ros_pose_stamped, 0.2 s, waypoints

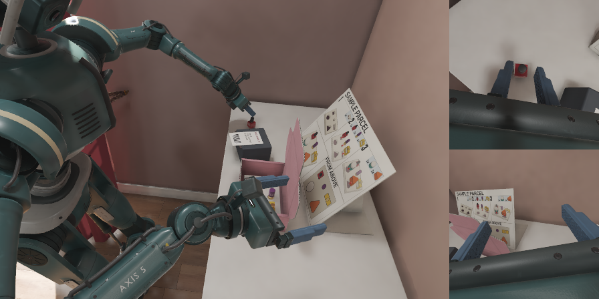R 556 -250 339, 92 34 -17, 35 -94 0, 110. L 558 449 84, 60 25 -76, 39 -92 1, 34. Base. Camera 390 -603 764, 5 76 -65, 100 -3 5
right_pose: {position: {x: 0.5564, y: -0.2504, z: 0.3388}, orientation: {x: -0.752, y: -0.137, z: -0.635, w: 0.113}}
right_gripper: {position: 0.1100}
left_pose: {position: {x: 0.5581, y: 0.4493, z: 0.0844}, orientation: {x: -0.918, y: -0.188, z: -0.342, w: 0.067}}
left_gripper: {position: 0.0336}
base: {forward: 0.0000, left: 0.0000, turn_left: 0.000}

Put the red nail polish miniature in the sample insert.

right_pose: {position: {x: 0.5566, y: -0.2504, z: 0.3388}, orientation: {x: -0.752, y: -0.137, z: -0.635, w: 0.113}}
left_pose: {position: {x: 0.5655, y: 0.4525, z: 0.0634}, orientation: {x: -0.918, y: -0.189, z: -0.342, w: 0.068}}
left_gripper: {position: 0.0328}
